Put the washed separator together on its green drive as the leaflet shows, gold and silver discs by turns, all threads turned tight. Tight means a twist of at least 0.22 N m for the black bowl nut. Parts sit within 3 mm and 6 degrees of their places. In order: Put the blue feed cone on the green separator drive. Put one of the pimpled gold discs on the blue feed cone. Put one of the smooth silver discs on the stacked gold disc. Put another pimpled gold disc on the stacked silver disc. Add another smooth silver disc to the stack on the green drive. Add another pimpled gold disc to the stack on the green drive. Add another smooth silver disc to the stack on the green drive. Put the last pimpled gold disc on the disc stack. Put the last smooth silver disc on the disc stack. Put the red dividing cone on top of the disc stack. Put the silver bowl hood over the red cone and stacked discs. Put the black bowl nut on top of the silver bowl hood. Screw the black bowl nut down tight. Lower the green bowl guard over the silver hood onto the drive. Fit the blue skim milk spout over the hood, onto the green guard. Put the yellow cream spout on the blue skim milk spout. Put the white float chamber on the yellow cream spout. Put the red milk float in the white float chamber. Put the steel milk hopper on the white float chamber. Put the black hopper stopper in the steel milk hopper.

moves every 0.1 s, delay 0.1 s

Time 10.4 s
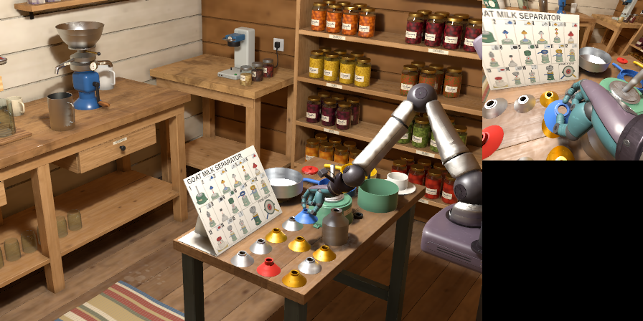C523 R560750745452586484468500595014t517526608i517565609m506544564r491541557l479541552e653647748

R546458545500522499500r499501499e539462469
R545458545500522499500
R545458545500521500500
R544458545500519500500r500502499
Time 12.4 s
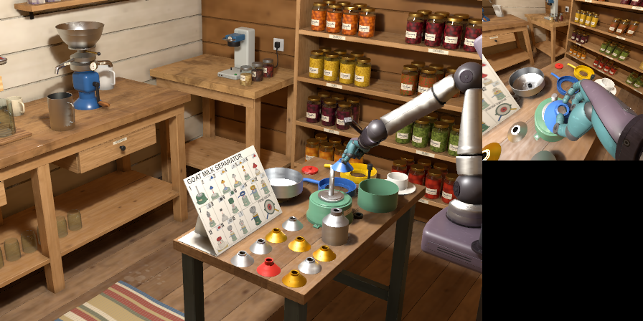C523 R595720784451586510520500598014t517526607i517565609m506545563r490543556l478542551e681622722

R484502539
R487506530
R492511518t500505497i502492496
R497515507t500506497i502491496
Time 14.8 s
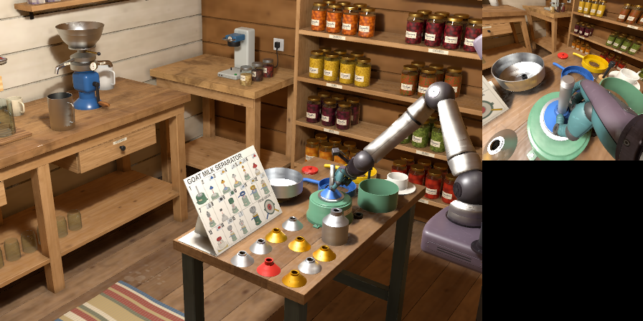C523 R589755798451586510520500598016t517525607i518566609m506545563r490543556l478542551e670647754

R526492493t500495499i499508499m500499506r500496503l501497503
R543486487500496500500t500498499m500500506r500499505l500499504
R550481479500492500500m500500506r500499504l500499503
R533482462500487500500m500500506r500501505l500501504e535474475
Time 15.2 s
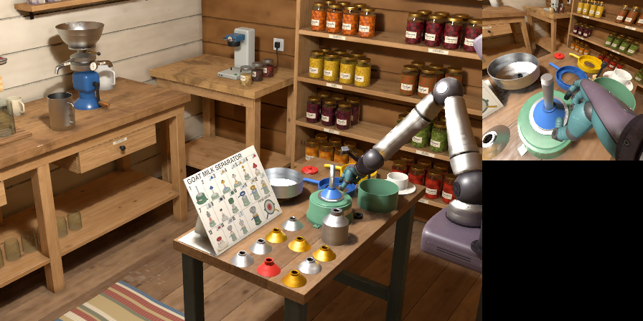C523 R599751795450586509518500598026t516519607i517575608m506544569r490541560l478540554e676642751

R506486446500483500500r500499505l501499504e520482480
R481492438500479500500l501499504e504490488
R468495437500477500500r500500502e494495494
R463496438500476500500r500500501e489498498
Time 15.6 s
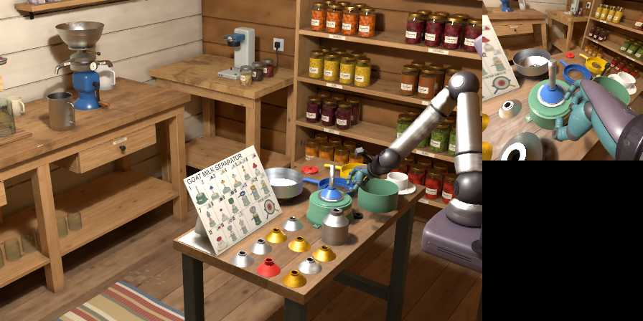C523 R601747776450586498496500600026t516519607i517575608m506544574r490540565l479539559e684635743

R461496439500475500500e486501501
R461496439500474500500e484502502
R461497439499473500500e482504503
R461499439499473500500
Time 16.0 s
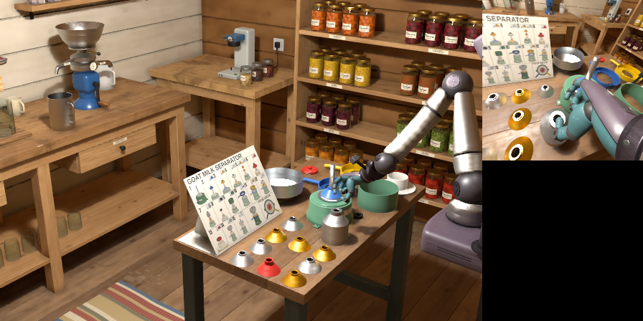C523 R586745753453587483465500594026t516519607i517575608m506544574r490540566l479539559e679634742

R461501439500472500500
R461506439500472501500
R462511440500472501500
R463518441499473500500
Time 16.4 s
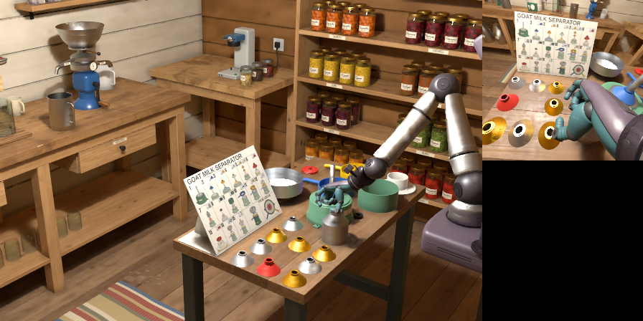C523 R572747731462587468435500576026t516519607i517575608m506544574r490540566l479539559e670637744

R464523443500474500500e455533516
R464528443500475500500
R465531444500476501500
R465532445500477501500
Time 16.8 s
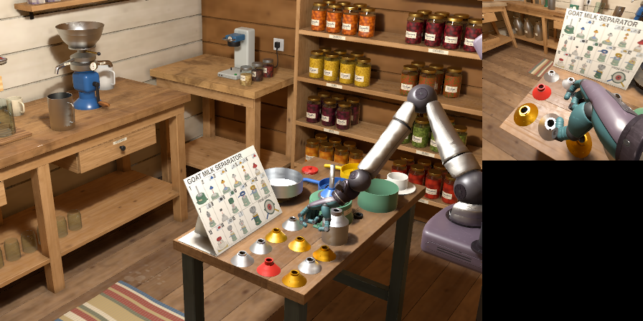C523 R559756709475587457414500550026t516519607i517575608m506544574r490540566l479539559e654648749

R466532446500479501500
R470532451500482500500
R475531459500486500500
R484527474500491500500
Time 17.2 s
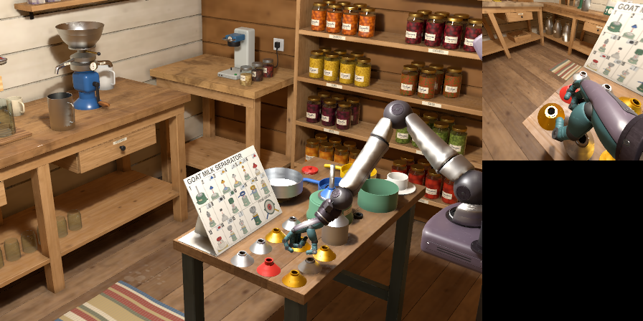C523 R547768690487587452404500527026t516519607i517575608m506544574r490540566l479539559e634662748

R493523487500495501500
R499514497
hold
hold
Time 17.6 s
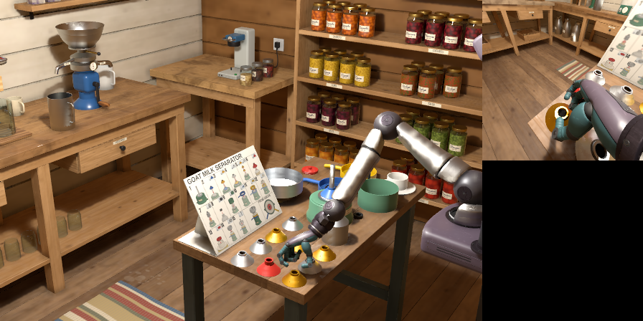C523 R544776685490587451402500520026t516519607i517575608m506544574r490540566l479539560e627671747

hold
R501505500
R501510500
R501512501
R501510501
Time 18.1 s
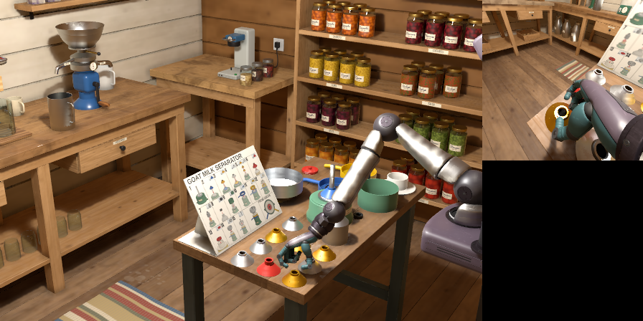C523 R544778685490587451402500520026t516519607i517575608m506544574r490540566l479539560e626673748

hold
R501502500
hold
hold
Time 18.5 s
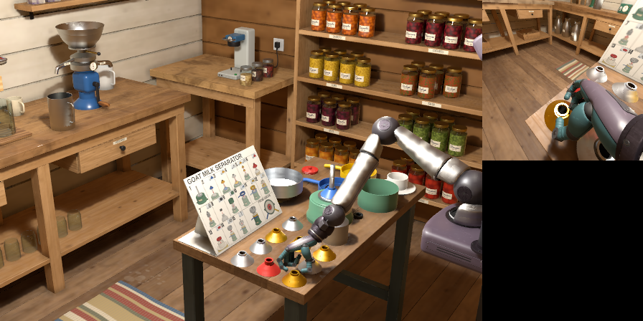C523 R544780685490587451402500520026t516519607i517575608m506544574r490540566l479539560e626676749

Rt501512500i501488500
R501500500
Ri501488500
Rt500501500i500499499
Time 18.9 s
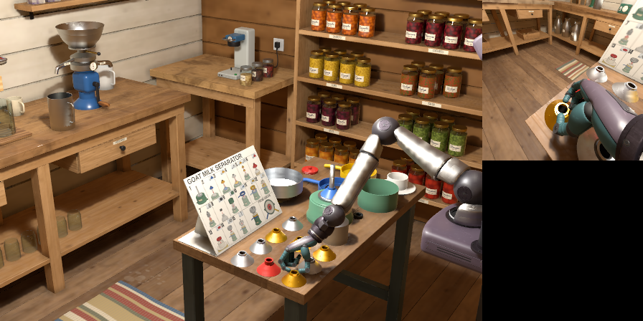C523 R544780685490587451402500520013t517527607i517566609m506544574r490540566l479539560e626677749

Rt499497498i501495497m500500499r500500499l500500499
Rt499501497i501492495m500500497r500500497l501500497
Rt500506496i502490495
R501497501m500500497r500500497l501501497
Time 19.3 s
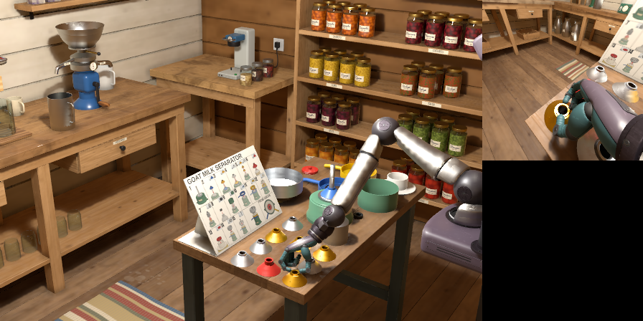C523 R544781685490587451402500520015t517524606i518564607m506544572r490540564l479539558e626677749

R501485501t501510496i502488495m500500497r500500497l501501497
R503470503500502500500i502487495m500500497
R508453515500505500500m500500497r500500497l500500498
R514443529500507500500m500500497l500500498
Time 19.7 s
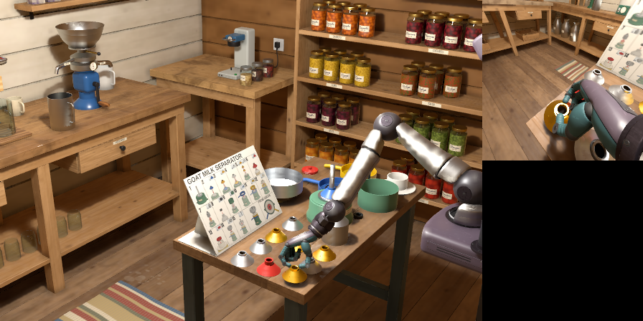C523 R544774686489587451402500522014t518526607i518565608m506544568r490540561l479540554e627672747

R518439542500510500500m500500497r500501497l500500498
R520440546499511500500
R521441547499512500500t499509495m500501497l500501499
R521442547500513500500r500501499
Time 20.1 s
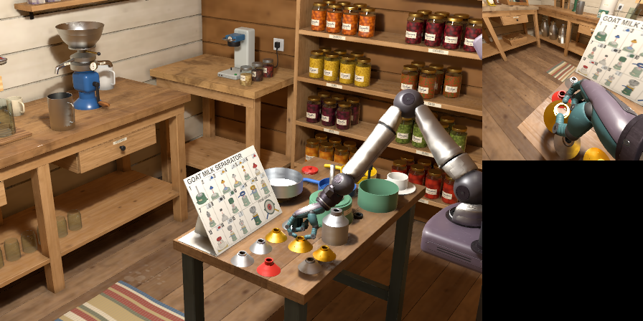C523 R550753701483586453406500534014t518526607i518565609m506544565r490541558l479540552e641650744

R521441547500514500500
R521442548500515500500
R522446551500515500500r499501499l500501499
R524452555500515499500e532467453
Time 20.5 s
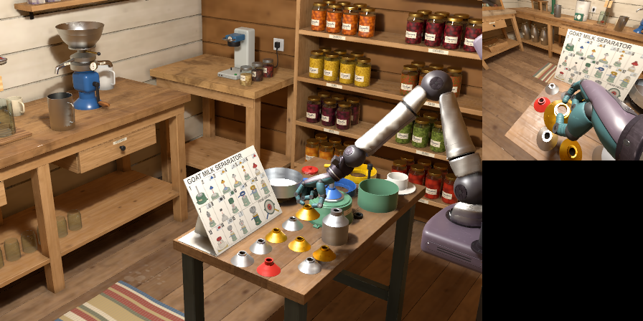C523 R557732718474586457414500550014t518526607i518565609m506545563r490542557l479541552e659631732

R526461561500515499500e526477462
R527470565500516500500e521486474
R529482569500516500500e517494490
R530490570500515500500e512498501
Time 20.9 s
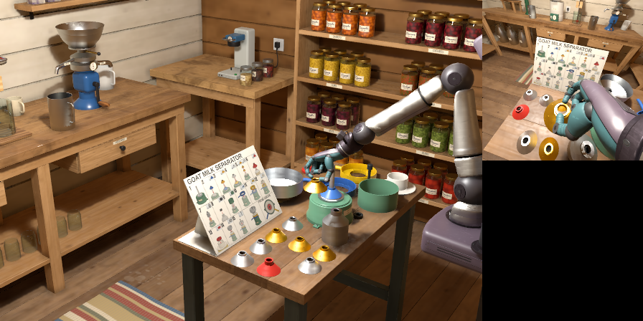C523 R565718741467587462425500566014t518526607i518565609m506545563r490542556l478542551e670622719

R531496571500514500500e509501509
R531499571500514500500
R531500571500514500500
R530500570501513500500
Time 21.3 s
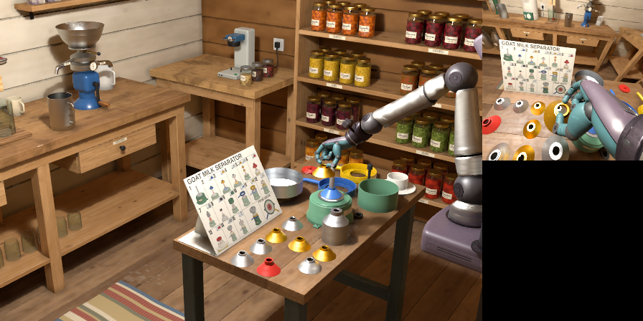C523 R576717767461586469438501579014t518526607i518565609m506545563r490542556l478542551e673622721

R529500568501511500500
R527501563500510500500
R522505548500507500500
R515508531500505500500
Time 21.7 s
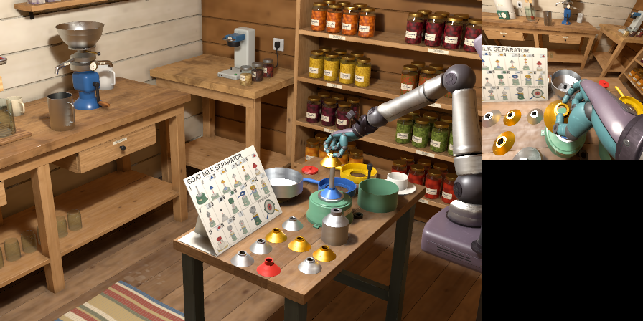C523 R586717792457586474450501587014t518526607i518565609m506545563r490542556l478542551e675625727

R508506515
R503503505
hold
R500499499501500500500
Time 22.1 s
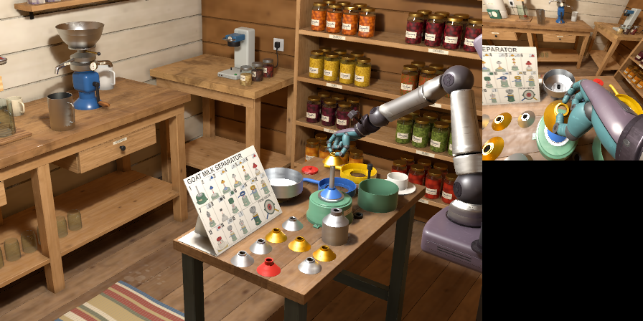C523 R588720798456586476453501588014t518526607i518565609m506545563r490542556l478542551e675627732

hold
R501501499
R501511499
R502521500
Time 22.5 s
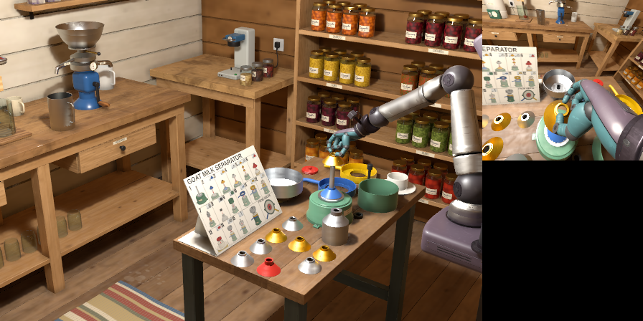C523 R588720798456587476452500588014t518526607i518565609m506545563r490542556l478542551e675627732

R502523500
R502519500
R501515499
R501515499
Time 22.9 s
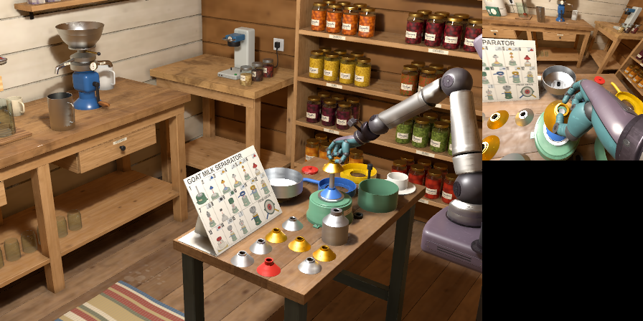C523 R588728798456587476452500588014t518526607i518565609m506545563r490542556l478542551e676631737

R500522499
R500531499
R501542499
R501547499
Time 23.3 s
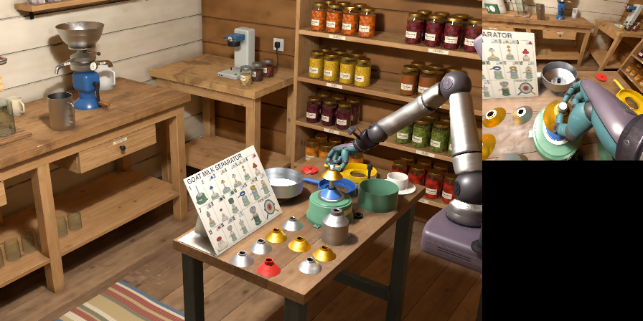C523 R588737798456587476452500588014t518526607i518565609m506545563r490542556l478542551e678635743

R501543499
R501533499
R501518499
R501507499
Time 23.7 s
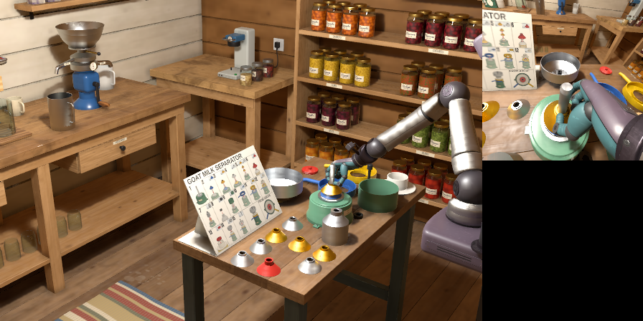C523 R589752798456587476452500588014t518526607i518565609m506545563r490542556l478542551e683647756

R500501499
hold
hold
hold
hold
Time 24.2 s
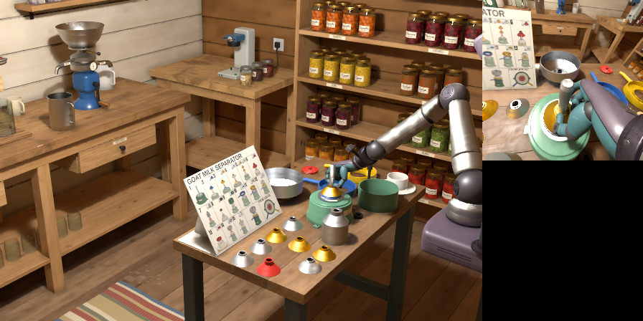C523 R588753798456587476453500588014t518526607i518565609m506545563r490542556l478542551e684649757

hold
R500500498
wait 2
R501499499
hold
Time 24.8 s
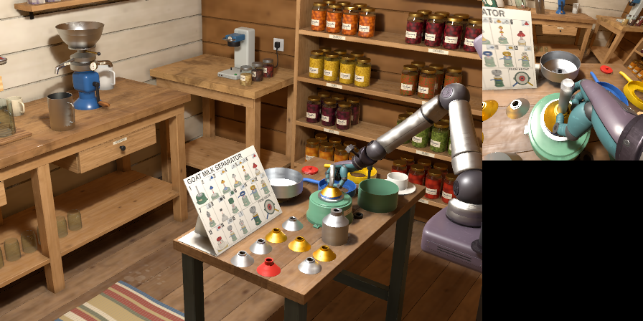C523 R588753798456587476453500588014t518526607i518565609m506545563r490542556l478542551e684649757

Rt499507497i502489495
Rt500502499i501496499
R500498499t500499500i500501500
Rt500496500i499503500
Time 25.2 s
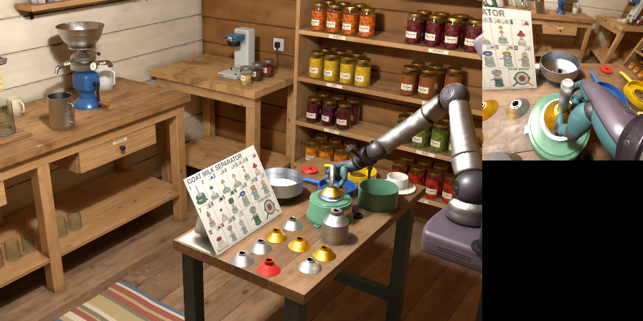C523 R588753798456587476452500588014t517526607i518565609m506545563r490542556l478542551e684649757

R501496500t500494500i499506500
R507487503t499494500i498510499m500499505r500500503l500498504
R513475506500499500500t499497499i499507498m500498507r500499504l500499503
R514455506500497500500m500498507r500500505l501498506
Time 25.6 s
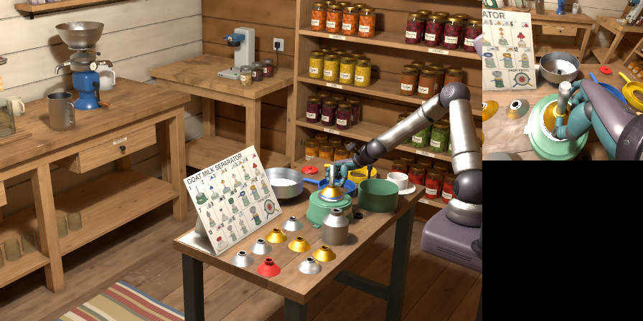C523 R589750798456587476452500588024t517520607i517573609m506544566r490542558l478540553e684648756

R509439503500495500500m500500506r500499505l501499504
R498429496500493500500m500501504r500500503l500500503
R487431487500492500500m500501503r500500502l500500502
R471446474500491500500r500500502
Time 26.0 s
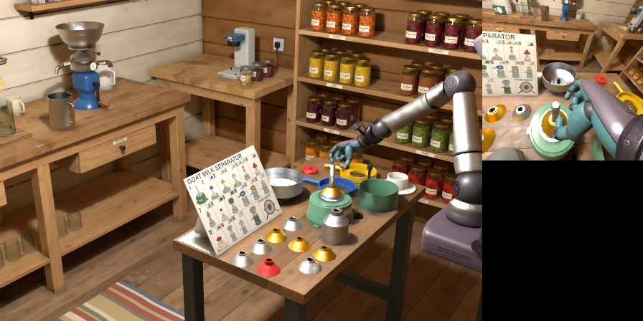C523 R591729799458587474447500585025t516519606i517575607m506543573r490541563l478540558e682635743

R458465461500491500500
R448485453500491500500l501500501
R446498450500490500500r500499501
R445509450500490500500
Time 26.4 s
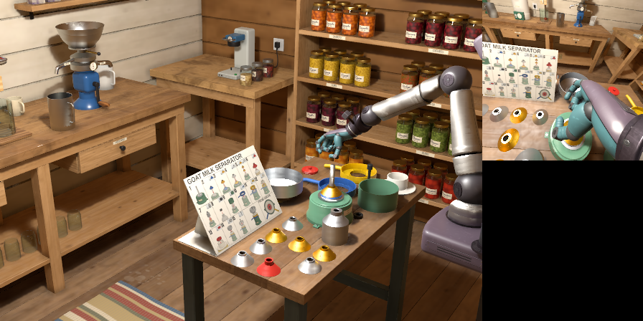C523 R576717785461587469438500578025t517519606i517575607m506544574r490541565l479539559e674628732

R446517451500489500500
R448526452500490501500
R450531454500489501500
R452535455500489501500
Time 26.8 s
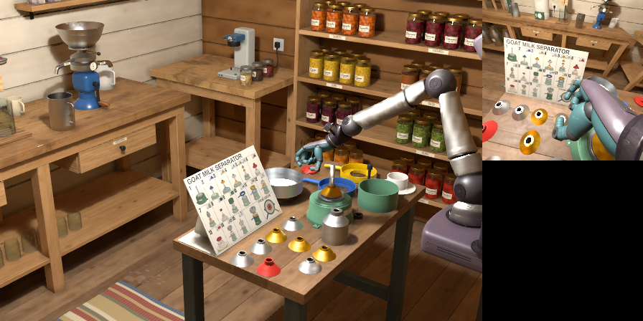C523 R556724767466587464428500569025t517519606i517575607m506544574r490540566l479539559e662631733

R452537456500489500500
R452539456500490500500
R452539456500490500500
R453539457500490501500
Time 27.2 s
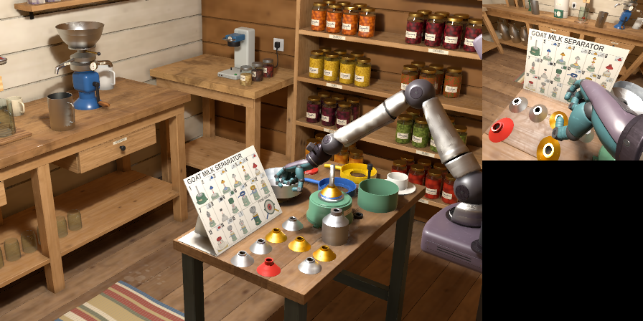C523 R539738751471587459419501558025t517519606i517575607m506544574r490540566l479539559e648640738

R453539457500490501500
R453539457500491501500
R453539457500492500500
R453538457500492500500
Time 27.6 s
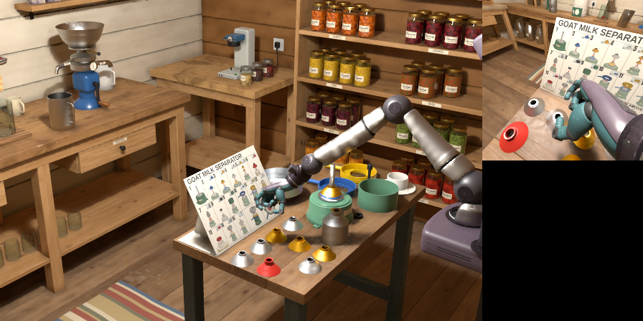C523 R521753735476586456412500548025t517519606i517575607m506544574r490540566l479539559e631654739

R454538457500493501500
R458537461501494501500
R465535467501495501500
R477530479500496501500
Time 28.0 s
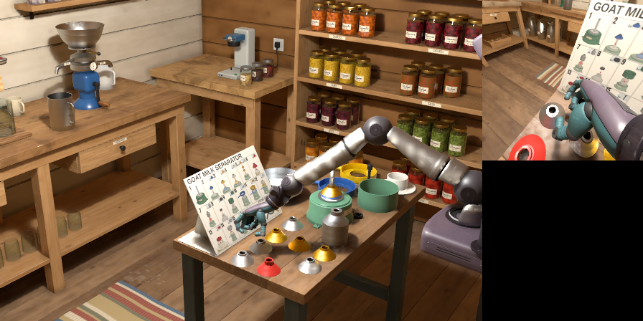C523 R504767720481587454408500539025t516519606i517575607m506544574r490540566l479539559e614670731

R490525490
R498515498
R501506500
hold
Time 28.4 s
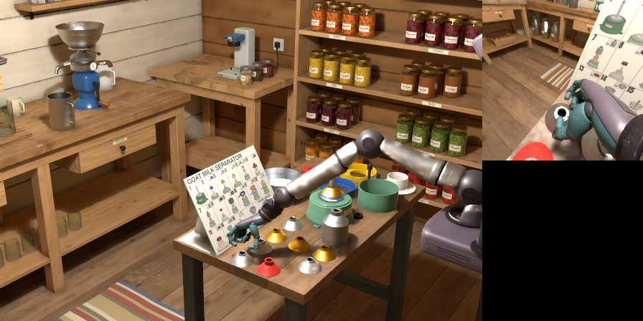C523 R500776716482586453407500537025t516519606i517575607m506544574r490540566l479539559e609681728

hold
hold
hold
R502498501
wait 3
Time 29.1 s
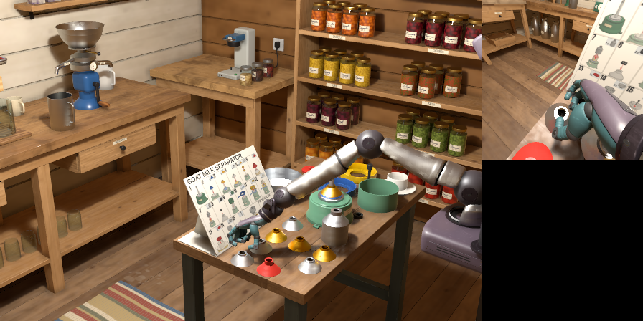C523 R500776716481586453407500537025t517519606i517575607m506544574r490540566l479539559e609681729

R501504500
R501510500
R501513500
R501511500
hold
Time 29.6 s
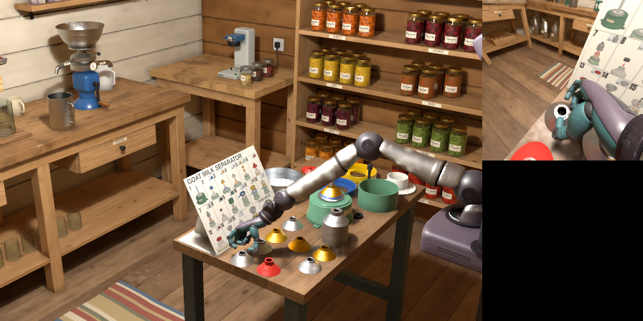C523 R500779716481586453407500537025t516519606i517575607m506544574r490540566l479539559e608684729

hold
hold
R502500500t500505500i500494500
Rt501511500i501488500
R501500500i501489501
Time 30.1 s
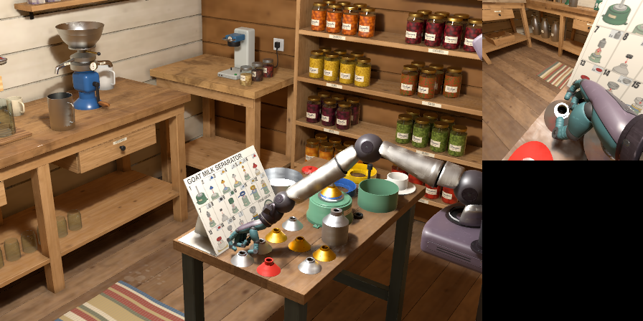C523 R500780716481586453407500537023t516520606i516574607m506544574r490540566l479539559e608685729

Rt501508500i501495500
Rt500500499
Rt499500497i501494496m500500498r500500498l500500498
Rt500504496i502490494m500500497r500500497
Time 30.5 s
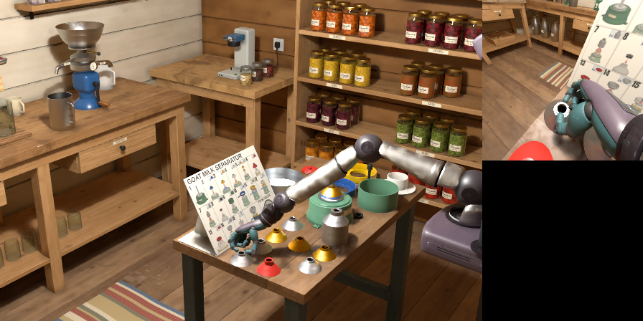C523 R500780716481586453407500537013t518527607i517567609m506544574r490540566l479539559e608685729

R502497500t500507497i502490495m500500497r500500497l501500497
R502484500501501500500t500510496i502488495m500500497r500500497
R504469502501502500500t500510496m500500497r500500497l501501498
R513453511500505500500m500500497r500500497l500500498
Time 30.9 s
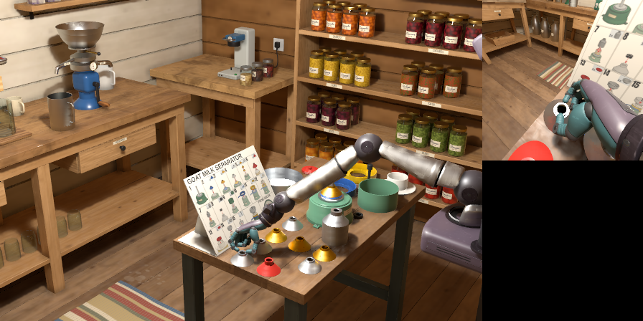C523 R500780716481586453407500537014t518526607i518565607m506544570r490540562l479539556e608684729

R525444522500509500500m500500497r500500497l500500498
R534439531500512500500
R538439533500514500500i502488495m500500497r500501497l500501498
R540441534500515499500
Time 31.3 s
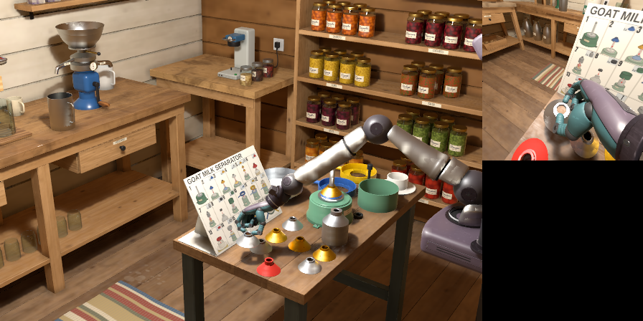C523 R507761723477587456411499546014t518526607i518565608m506544567r490540559l479540554e616665729

R540441535500516499500m500500497l500501498
R540441534500517500500
R541441535500518500500t499511495m500501498r500501499l500501499e533452465
R543445537500518500500e532458462
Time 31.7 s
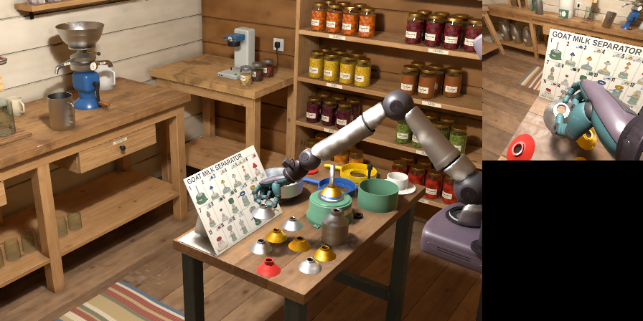C523 R520740735468587461422500563014t518526607i517565608m506544563r490541557l478541552e629644723

R545450539500518499500
R550460544499518500500r499502499
R553469547499519500500
R557481551500519500500
